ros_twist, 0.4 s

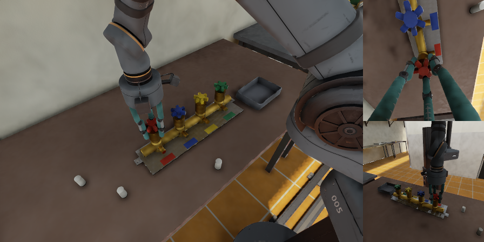R 512 -272 100, 0 0 -100, -96 28 0, 39. Base. Camera 364 92 552, 10 -67 -74, -99 -9 -6

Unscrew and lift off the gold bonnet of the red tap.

twist: {linear: {x: -0.002, y: 0.001, z: 0.049}, angular: {x: 0.00, y: 0.00, z: 0.00}}
gripper: {position: 0.030}
cmd_vel: {linear: {x: 0.000, y: 0.000}, angular: {z: 0.000}}
